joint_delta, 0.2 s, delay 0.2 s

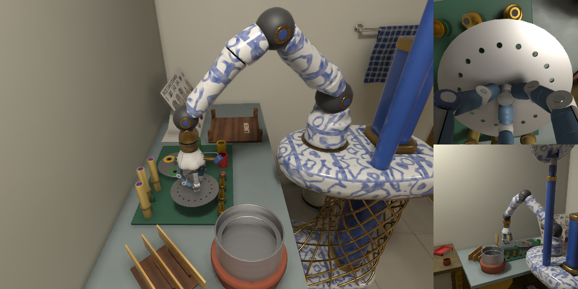R joints -28 42 -13 98 14 42 -44, 527 155 129, 0 1 -100, 63 78 1, 16, tips 0 -16 145, 14 8 146, -14 8 146. Torso joints 569. Camera 396 782 692, 6 -84 -54, -100 -4 -5

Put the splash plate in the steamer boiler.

R487462525515463521385510t500528482i464479468m536479468 T501
